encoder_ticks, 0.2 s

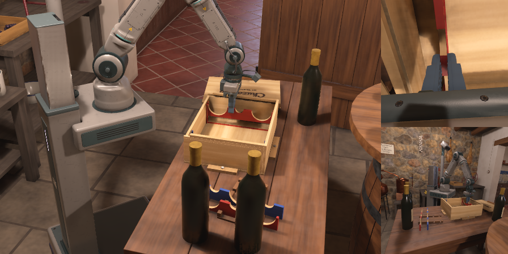R joints 30 29 1 118 0 33 15, 443 -218 80, 0 1 -100, -70 -71 -1, 8. Torso joints 515. Base. Camera -448 -1514 913, 42 76 -50, 88 -48 0
2392,2383,2054,3387,2052,2423,2213,8,515,0,0,2048

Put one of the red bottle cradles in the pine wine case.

2392,2410,2053,3392,2053,2389,2212,0,515,0,0,2048
